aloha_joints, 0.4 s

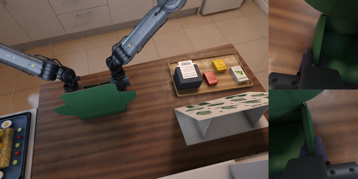R joints 53 24 -116 84 -21 -48 128, 415 -106 805, 43 2 -90, 6 -100 0, 14. L joints 53 28 -117 89 -21 -52 134, 400 134 811, 44 3 -90, 6 -100 0, 13. Torso joints 612. Base. Camera 806 183 1594, -49 2 -87, 16 98 -7
[0.923, 0.482, -2.050, 1.547, -0.363, -0.911, 2.345, 0.14, 0.922, 0.416, -2.032, 1.462, -0.372, -0.829, 2.239, 0.15, 0.612, 0.000, 0.000, 0.000]

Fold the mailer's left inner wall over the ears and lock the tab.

[0.901, 0.462, -2.046, 1.503, -0.355, -0.901, 2.342, 0.09, 0.921, 0.414, -2.048, 1.462, -0.348, -0.835, 2.230, 0.13, 0.612, 0.000, 0.000, 0.000]
